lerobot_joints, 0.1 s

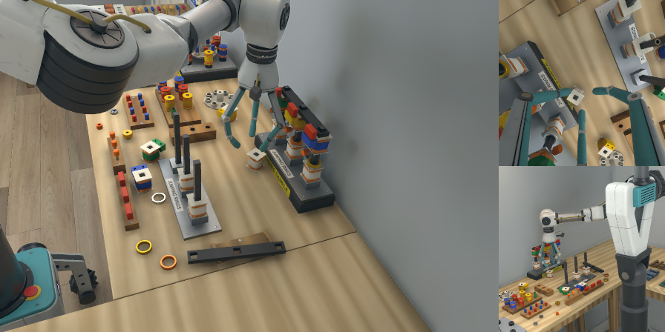R joints 58 29 -67 75 62 -88 -77, 653 -209 87, -2 0 -100, -46 89 1, 51, tips 0 -32 199, 28 16 199, -27 16 200. Torso joints 498. Base. Camera 285 -829 630, 39 65 -65, 89 -45 8
{"j1.pos": 57.7, "j2.pos": 29.2, "j3.pos": -67.1, "j4.pos": 74.8, "j5.pos": 62.1, "j6.pos": -88.3, "j7.pos": -76.7, "grip.pos": 29, "thumb_x.pos": 0.0, "thumb_y.pos": -31.7, "thumb_z.pos": 199.2, "index_x.pos": 27.7, "index_y.pos": 15.8, "index_z.pos": 199.1, "middle_x.pos": -27.4, "middle_y.pos": 15.9, "middle_z.pos": 199.6, "t1.pos": 498.2, "forward.pos": 0.0, "left.pos": 0.0, "turn_left.pos": 0.0}

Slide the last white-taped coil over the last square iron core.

{"j1.pos": 58.1, "j2.pos": 25.2, "j3.pos": -67.6, "j4.pos": 66.6, "j5.pos": 60.5, "j6.pos": -85.2, "j7.pos": -75.8, "grip.pos": 30, "thumb_x.pos": 0.0, "thumb_y.pos": -32.2, "thumb_z.pos": 199.2, "index_x.pos": 28.3, "index_y.pos": 15.9, "index_z.pos": 199.1, "middle_x.pos": -28.1, "middle_y.pos": 16.5, "middle_z.pos": 199.6, "t1.pos": 498.2, "forward.pos": 0.0, "left.pos": 0.0, "turn_left.pos": 0.0}
